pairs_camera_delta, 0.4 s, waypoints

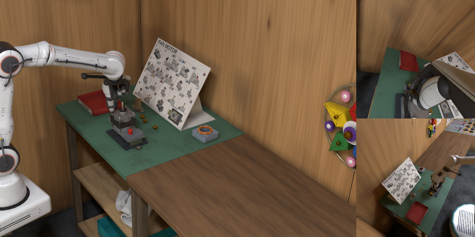R -277 -52 2275, -2 85 52, -6 -52 85, 8, tips 21 51 176, 34 80 178, 8 80 177, -14 57 87, -30 57 78. Camera 1217, 2 -87 -49

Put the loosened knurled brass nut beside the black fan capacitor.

position x=+1 y=-1 z=+0 grip=-8 thumb thumb_x=+2 thumb_y=+22 thumb_z=-8 index index_x=-2 index_y=-10 index_z=-4 middle middle_x=+0 middle_y=-10 middle_z=-5 ring ring_x=-1 ring_y=+2 ring_z=-6 little little_x=-1 little_y=+2 little_z=-5
